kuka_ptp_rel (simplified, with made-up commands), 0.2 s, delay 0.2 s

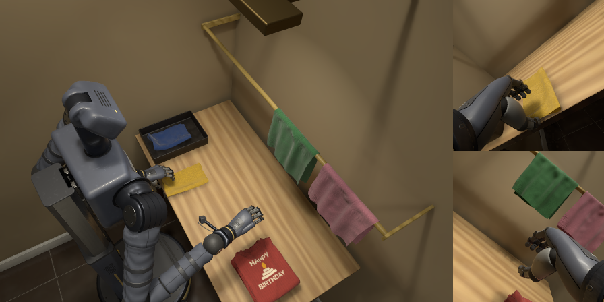R joints -34 23 16 130 31 -22 -2, 432 -324 1022, 64 5 -77, 76 5 64, 45, tips 15 17 124, 21 77 125, 4 77 126, -13 77 122, -28 80 110. L joints -44 12 -25 121 -48 -28 47, 280 106 850, 33 -5 -94, -94 12 -33, 57, tips 15 -10 125, 21 -84 126, 4 -81 126, -13 -81 121, -27 -82 109. Torso joints 836. Base. Camera -33 -696 2248, 38 45 -81, 80 -60 4

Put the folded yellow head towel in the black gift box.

R: GRIP(45.3)
L: PTP_REL {A1 1.12, A2 -0.51, A3 0.24, A4 -3.89, A5 -8.22, A6 1.55, A7 8.98}
L: GRIP(50.8)
L: SET_thumb({thumb_x 0.0, thumb_y 1.1, thumb_z -1.0})
